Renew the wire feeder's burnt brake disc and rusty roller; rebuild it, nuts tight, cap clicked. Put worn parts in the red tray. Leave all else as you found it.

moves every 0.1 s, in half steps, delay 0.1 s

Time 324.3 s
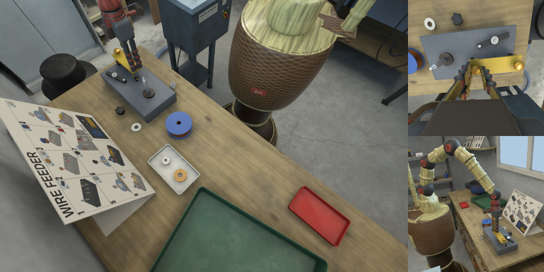C564 R436635394500600499425501566022e504486404

R502496498502378502500
R502496498502384502500
R502494498502420502500
R504490500500462500500
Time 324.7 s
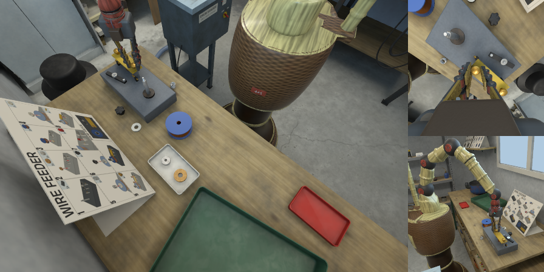C564 R436635394500600500400500491022e504486404

R502490500500488500500
hold
R502496500
hold
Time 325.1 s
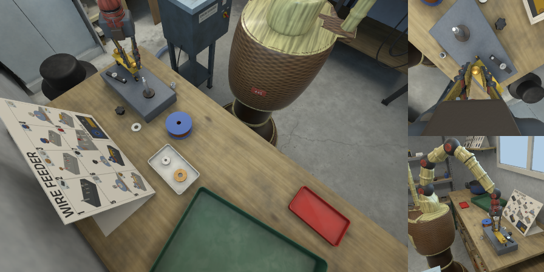C564 R436635394500600500402500482022e504486404

hold
R506478503498506500500
R511462507498516500500
R530460522500532500500
R552480536500548500500
R571522550500560500500
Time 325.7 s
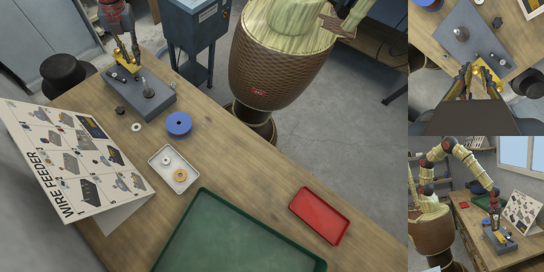C564 R439630395500600500400500493022e508482405

R576564555500566500500
R567602548500568498500
R550616536500568500500
R532612522500562500500
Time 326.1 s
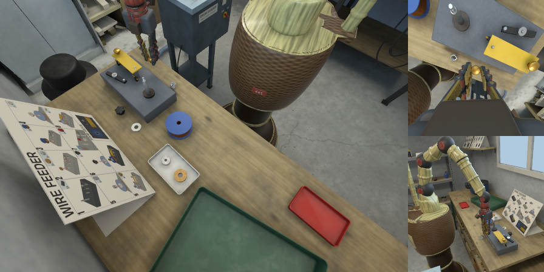C564 R452641405500600500407500536022e509483410

R517596510500554502500
R508566503500536502500
R504540500500518502500
R502514500
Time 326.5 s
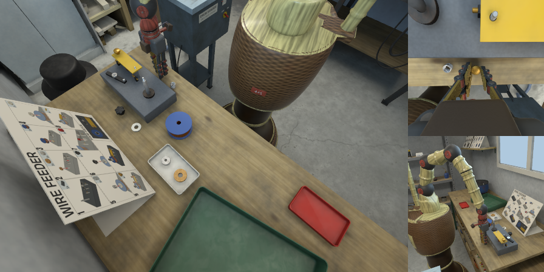C564 R456661408500600500427500568022e500496410

hold
hold
R502496500500500500500
hold
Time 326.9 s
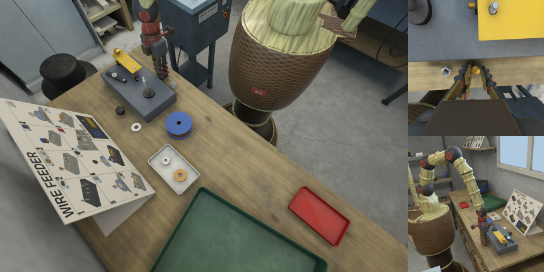C564 R456663408500600500428500570022e499498410

hold
hold
R502496500500500500513
hold
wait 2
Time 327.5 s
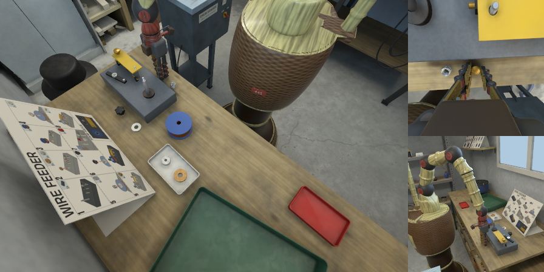C564 R456663408500600500429500570022e499498410

hold
R502498502
hold
hold
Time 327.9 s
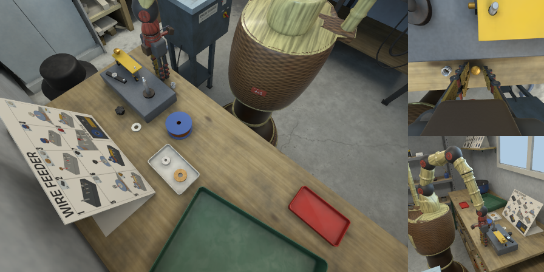C564 R456663408500600500428500570035e499498410

R502496500
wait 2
R502476500
R502454502500504500500
R498426502500524500500
R498414502500552500500
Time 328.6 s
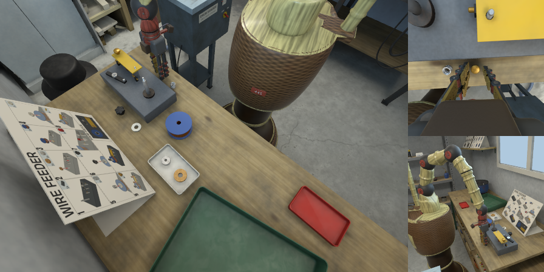C564 R456659408499600500429500570035e501495410

R483402504498576500500
R471402505498592498500
R453406509498604498500
R436416511500612498500
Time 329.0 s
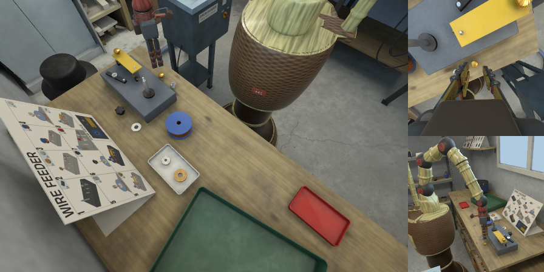C564 R453641408499600500468500595035e509483411

R422430513500618500500
R412446514500620500500
R406464515498620500500
R404478515498616500500
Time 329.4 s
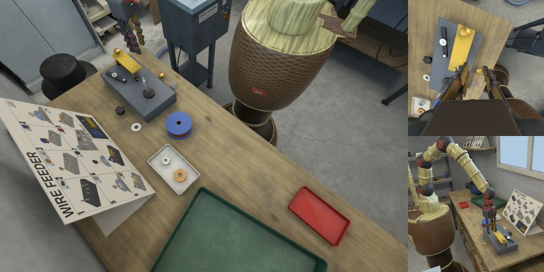C564 R438627411500600500546500589035e509481413

R412496514500610502500
R428510512500600502500
R455520507500588502500
R477520503500572502500
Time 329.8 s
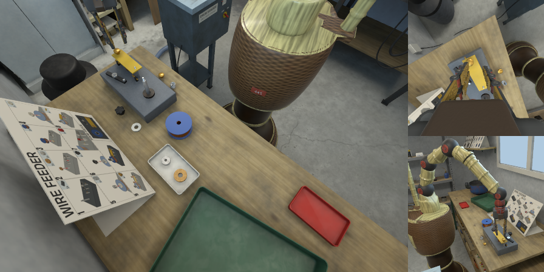C564 R420626413501600500595499531035e499488414

R494514501500542502500
R500502500500516502500
hold
R504496500
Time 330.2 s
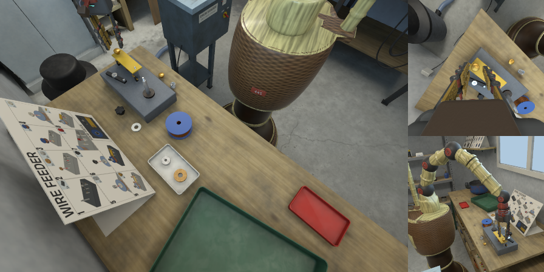C564 R416630414501600500600499498035e496491414

hold
hold
R500508500
R500520498
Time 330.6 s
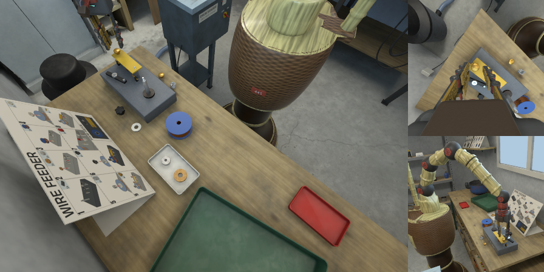C564 R416630414500600500600500498035e496491414

R500530498
R502530498500500502478
R502518500
R504504500
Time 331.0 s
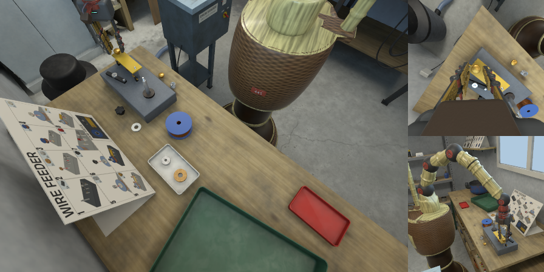C564 R416635413500600500600500498035e493495414

hold
hold
hold
hold
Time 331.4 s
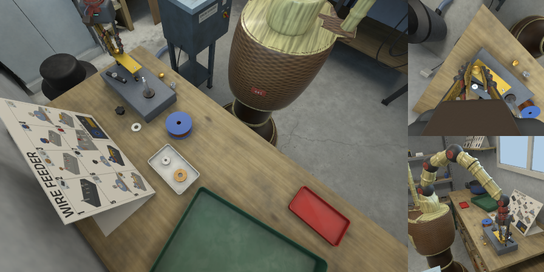C564 R416636413500600500600500498024e493495414

hold
hold
hold
hold
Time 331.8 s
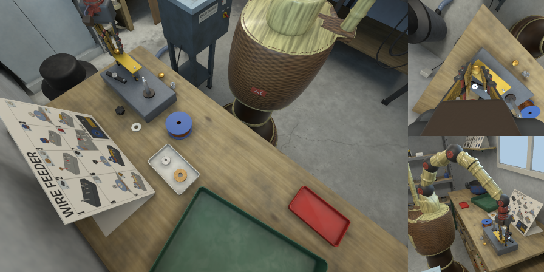C564 R416636413500600500600500498022e493495414

hold
R504496500500454500500
R504496502502406500500
R504496502502380500500
R502496502502378500500
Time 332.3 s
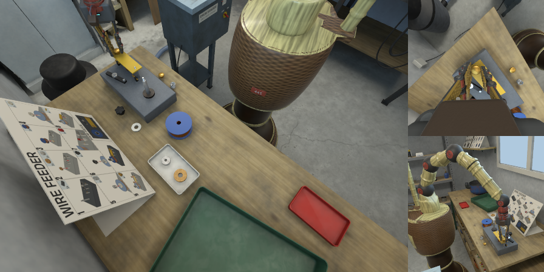C564 R416636413500600500596500528022e493495414

R502496500502378500500
R502496500502378500500
R502496500502378500500
R502496500502378498500
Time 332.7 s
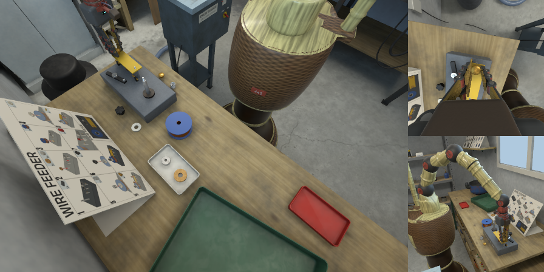C564 R416636413499600500542501591022e493495414

R500496500502378498500
R500496500502378500500
R502496500502378500500
R502496500502378502500
